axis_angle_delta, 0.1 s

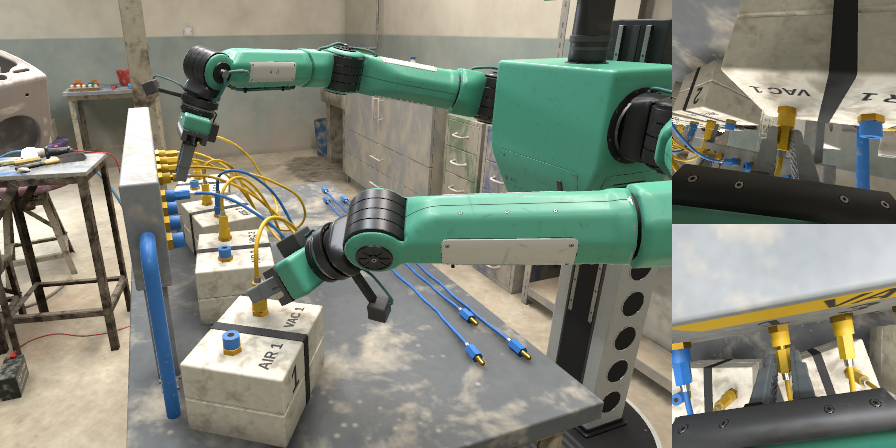R 849 -176 1005, 35 0 -94, 0 -100 0, 15. L 779 226 939, 52 -63 -58, 77 64 0, 15. Base. Camera 891 830 1270, -32 -88 -36, -94 34 -1

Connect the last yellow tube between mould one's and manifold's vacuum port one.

right position: 1.8 -0.1 -0.3; rotation: 0.03 -1.00 0.00 2.7; gripper: 0.0
left position: 0.3 0.0 -3.2; rotation: 0.59 0.81 0.00 3.6; gripper: 0.0
